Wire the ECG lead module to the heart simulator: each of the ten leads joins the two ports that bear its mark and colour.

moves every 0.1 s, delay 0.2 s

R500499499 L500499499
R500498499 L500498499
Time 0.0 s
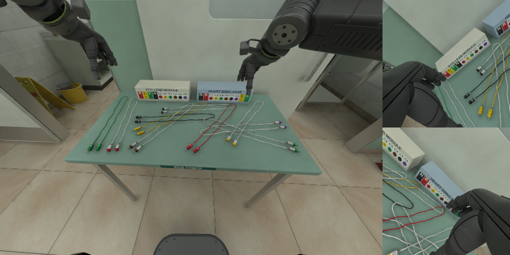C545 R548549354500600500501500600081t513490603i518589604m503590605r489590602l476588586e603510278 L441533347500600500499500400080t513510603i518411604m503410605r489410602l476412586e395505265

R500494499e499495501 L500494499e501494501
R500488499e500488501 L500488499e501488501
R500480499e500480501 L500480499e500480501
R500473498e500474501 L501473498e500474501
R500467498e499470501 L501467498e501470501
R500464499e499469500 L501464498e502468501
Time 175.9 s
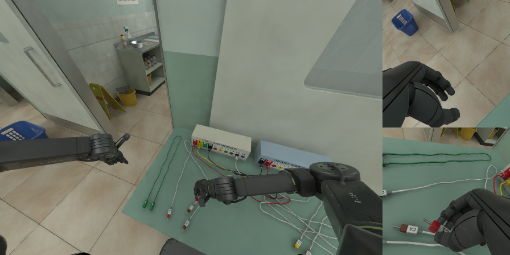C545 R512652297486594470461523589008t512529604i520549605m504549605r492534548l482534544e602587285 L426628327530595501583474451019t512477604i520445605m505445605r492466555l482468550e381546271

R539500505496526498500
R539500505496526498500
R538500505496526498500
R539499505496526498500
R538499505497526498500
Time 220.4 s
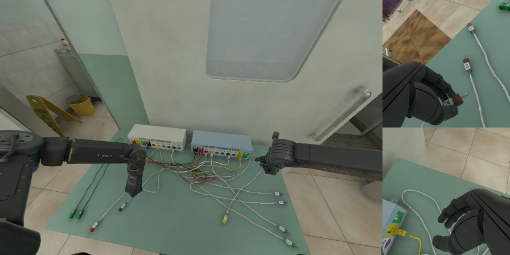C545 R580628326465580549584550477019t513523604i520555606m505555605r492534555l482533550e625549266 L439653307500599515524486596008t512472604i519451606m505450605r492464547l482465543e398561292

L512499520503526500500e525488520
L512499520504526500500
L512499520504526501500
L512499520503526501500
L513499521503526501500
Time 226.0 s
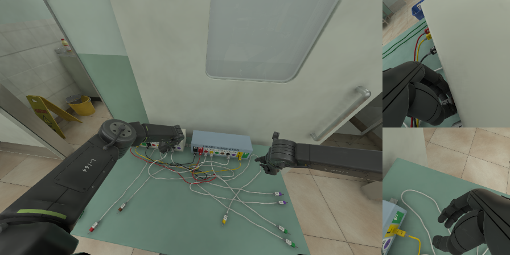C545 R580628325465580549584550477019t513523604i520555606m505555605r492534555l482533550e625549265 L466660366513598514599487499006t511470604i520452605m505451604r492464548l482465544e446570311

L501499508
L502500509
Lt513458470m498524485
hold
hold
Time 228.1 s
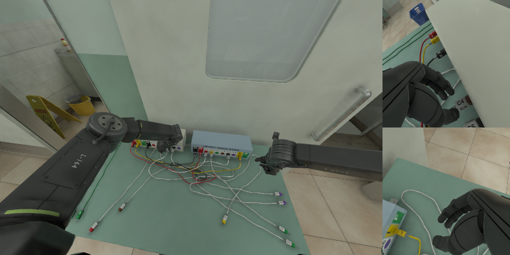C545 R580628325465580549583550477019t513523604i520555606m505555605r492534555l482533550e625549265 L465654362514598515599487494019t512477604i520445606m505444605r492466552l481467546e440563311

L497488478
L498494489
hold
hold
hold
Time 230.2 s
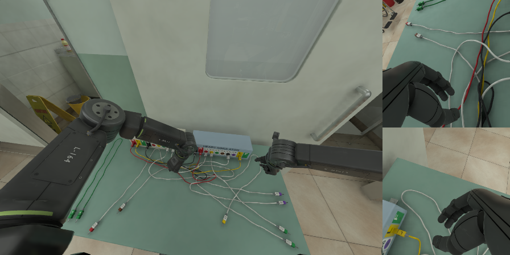C545 R580628325465580549583550477019t513523604i520555606m505555605r492534555l482533550e625549265 L485648332516595527580472553019t512477604i520445606m505445605r492466555l482467550e443555313

L528501477497474496500
L528501477496474496500
L528501478496474497500
L527500478496475497500
L527500478496475497500
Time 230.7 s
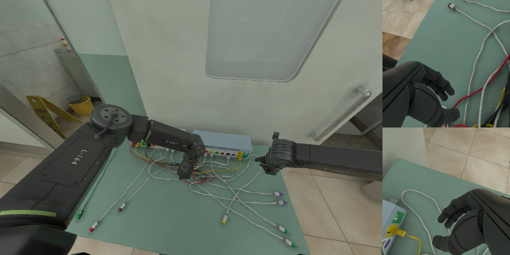C545 R580628325465580549584550477019t513523604i520555606m505555605r492534555l482533550e625549265 L497648323511595528553470579019t512477604i520445606m505445605r492466555l482467550e448560313

L526500478496475497500
L526501479495475497500
L527500479495474498500
L527501478495474498500
L528500478495474498500
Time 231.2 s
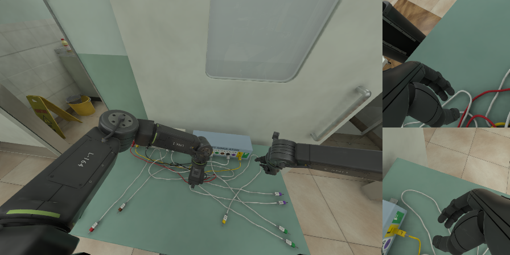C545 R580628325465580549584550477019t513523604i520555606m505555605r492534555l482533550e625549265 L506649315505596526526473593019t512477604i520445606m505445605r492466555l482467550e451563312

L527500479494475499500
L526500479494475499500
L526501480494475499500
L525501480494475499500
L525501480493475499500
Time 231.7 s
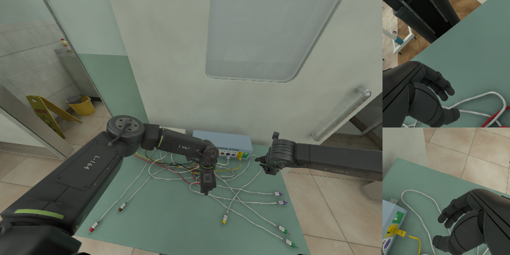C545 R580628325465580549584550477019t513523604i520555606m505555605r492534555l482533550e625549265 L517649307499598520492480598019t512477604i520445606m505445605r492466555l482467550e454567311

L526500480493475500500
L526500480493475500500
L526500479493475501500e505518494
L525500480492475501500e503522493
L525500480492476501500e502526491
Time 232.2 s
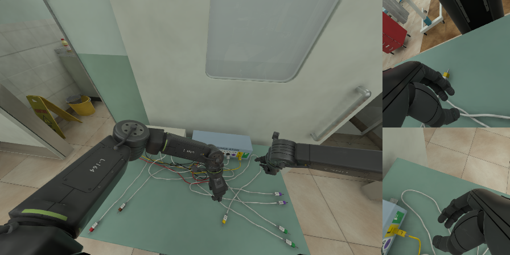C545 R580628325465580549584550477019t513523604i520555606m505555605r492534555l482533550e625549265 L528650299493599509457489590019t512477604i520445606m505445605r492466555l482467550e458572310

L525501481492476501500e504524491
L524502481492477501500e503527489
L522505481493478501500e503527488
L519508481493480501500e502529487
L513514482495483501500e499530485
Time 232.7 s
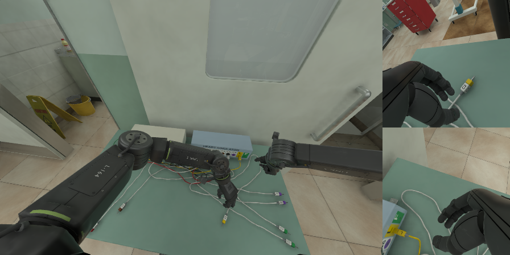C545 R580628325465580549584550477019t513523604i520555606m505555605r492534555l482533550e625549265 L537650292490599497433496574019t512477604i520445606m505445605r492466555l482467550e459579307

L508518485496488501500e499530484
L503518489498493500500
L500515492
L498510495
L498505497
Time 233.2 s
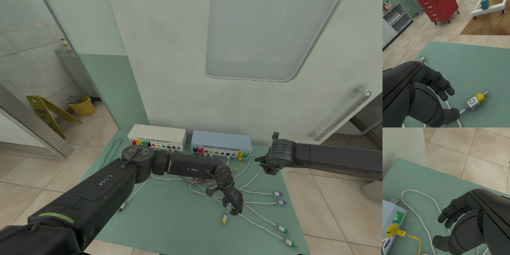C545 R580628325465580549584550477019t513523604i520555606m505555605r492534555l482533550e625549266 L542655285490599487419499559019t512477604i520445606m505445605r492466555l482467550e459590302

hold
hold
hold
L497502496500499500500
L495506492500498500500
L492513487500496500500
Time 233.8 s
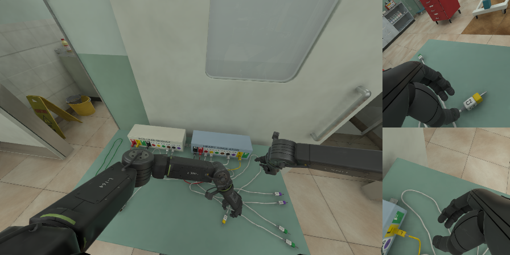C545 R580628325465580549584550477019t513523604i520555606m505555605r492534555l482533550e625549266 L542658284491599487419500558019t512477604i520445606m505445605r492466555l482467550e459592301

L490518484500495499500
L491522485
L493521489
L496517493500499500500
L498512496
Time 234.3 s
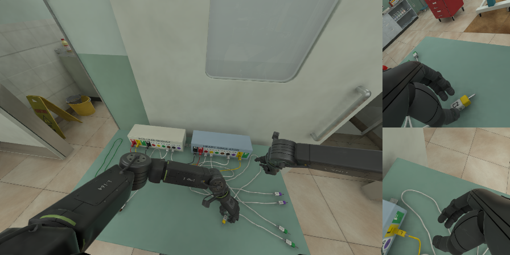C545 R580628325465580549584550477019t513523604i520555606m505555605r492534555l482533550e625549266 L540664280492599487416500554019t512477604i520445606m505445605r492466555l482467550e456595299

L499507498
hold
hold
hold
Lt500497500i500504500m500503500
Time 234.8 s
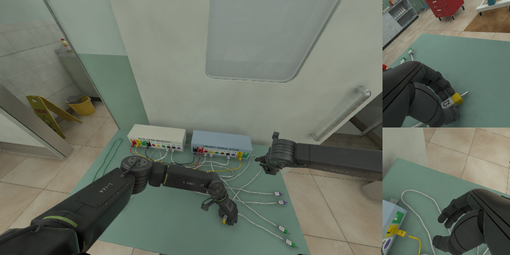C545 R580628326465580549584550477019t513523604i520555606m505555605r492534555l482533550e625549266 L539668279492599487416500554019t512477604i520445606m505445605r492466555l482467550e456597297

Lt500495500i500506500m500505500
Li500506500
Lt500495500i500506500m500505500
Lt501500500i500502499m500505500
Lt501498500i500503499m500501500
Lt501491497i499505498m500502498r500500499
Lt501483494i498508497m500504497r500500497l500500498
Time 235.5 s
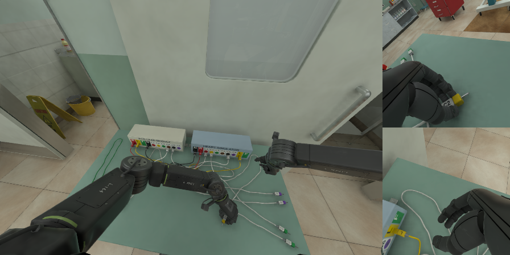C545 R580628326465580549583550477019t513523604i520555606m505555605r492534555l482533550e625549266 L539668279492599487416500554010t512474605i520451606m505450606r492466555l482467550e456597297

Lt502480492i498509496m500507496
Lt502482493
Li498510497m499508497r500500498l501500498
Lt502483494i498510497r500500498
L499499500m499508496r500500498l501500498
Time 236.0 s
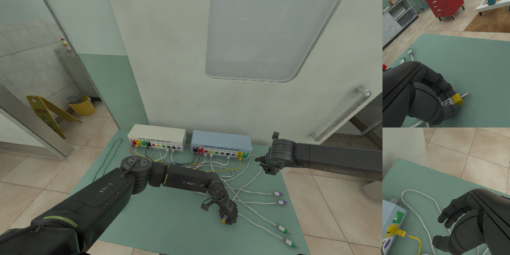C545 R580628326465580549584550477019t513523604i520555606m505555605r492534555l482533550e625549266 L539668279492599487416500554008t512471604i520451605m506450605r492466553l482467548e456597297

L499496500
L499491500r500500498l500500498
L500479501
L499469504500501500500
L494463508500504500500m499508497r500499498l500499499
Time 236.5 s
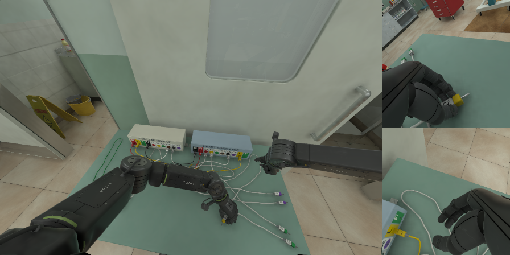C545 R580628326465580549583550477019t513523604i520555606m505555605r492534555l482533550e625549266 L539667279492599487416500554008t512472604i520452606m506451605r492466550l483467545e456597298

L487463512500508500500
L478471515500512500500
L469481517500516500500
L462490518500519500500t503483494r500499499l500499499
L459495519500521500500
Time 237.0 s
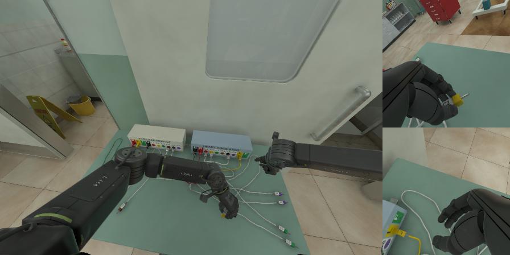C545 R580628326465580549583550477019t513523604i520555606m505555605r492534555l482533550e625549266 L536655283491599488419500559008t512472604i520452606m505451605r492466548l482466544e452590302

L456498519500522501500
L455499520500523501500
L454499520500523501500
L454499520499523500500e487486506
L455499519499523500500e489479509
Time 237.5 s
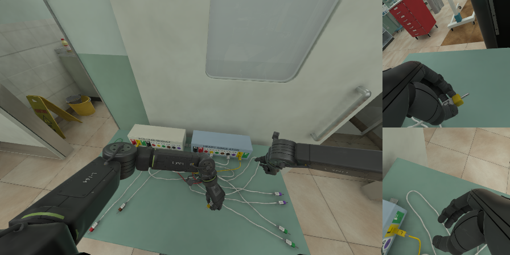C545 R580628325465580549584550477019t513523604i520555606m505555605r492534555l482533550e625549265 L521653290488599491438500578008t512472604i520452606m505451605r492465547l482465543e445587304

L455499519500522500500e493472512
L456499519500522501500e495469512
L456499519500522501500e496468511
L455499520500522501500e498468510
L454499520500523500500e498468509
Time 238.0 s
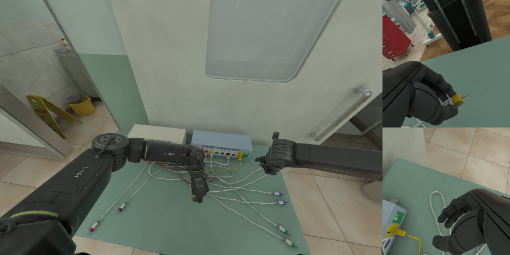C545 R580628325465580549584550477019t513523604i520555606m505555605r492534555l482533550e625549265 L504652298486599494464500593008t512472604i520452606m505451605r492465547l482465543e440579307

L454499520500523500500e500468508
L454499520500523500500e498473506
L454498520500522501500e496477504
L455498519500522501500e496479503
L455498519500522501500e495483502
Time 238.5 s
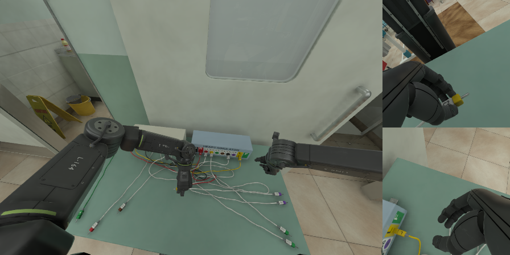C545 R580628325465580549584550477019t513523604i520555606m505555605r492534555l482533550e625549265 L487653306485599499493500600008t512472604i520452606m505451605r492465547l482465543e439567311

L455499519500522500500e493485501
L455499519500522500500
L455499519500522500500e492486500
L454499519501523501500e493485500
L454499519501523501500e494484500
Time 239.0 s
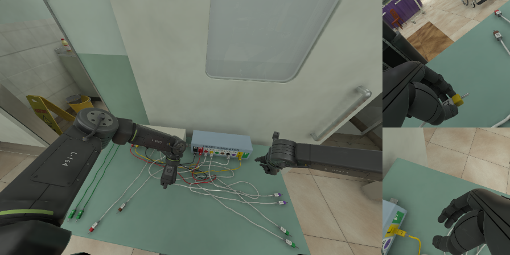C545 R580628325465580549583550477019t513523604i520555606m505555605r492534555l482533550e625549265 L470652314485599503522500597008t512472604i520452606m505451605r492465547l482465543e436560311

L454499519501523501500
L456498519500522500500
L460499519500522500500
L465499518501523500500
L474499518502524499500
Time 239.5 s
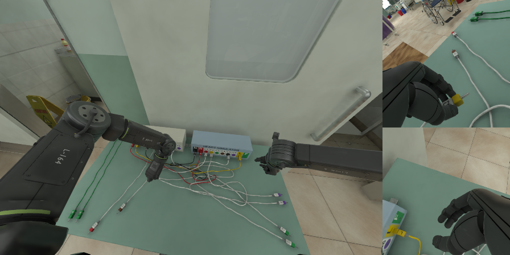C545 R580629325465580549583550477019t513523604i520555606m505555605r492534555l482533550e625550265 L453652322487599508550500586008t512472604i520452606m505451605r492465547l482465543e432555311

L483499517502526499500
L491499517502526498500
L496499516502527498500
L500499516503527498500
L501500516503527497500
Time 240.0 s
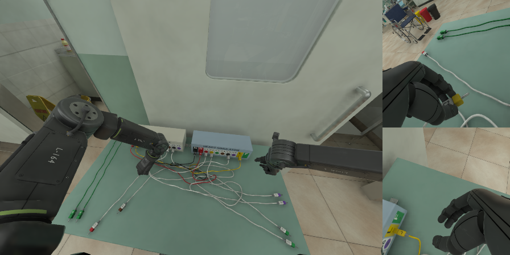C545 R580629325465580549584550477019t513523604i520555606m505555605r492534555l482533550e625550265 L444652330491599513575498566008t512472604i520452606m505451605r492465547l482465543e429552310

L501500516502526497500
L501500516502526497500e497496499
L501499516501527497500e489502497
L501499516501527497500e485505496
L501499516501527496500e480507494
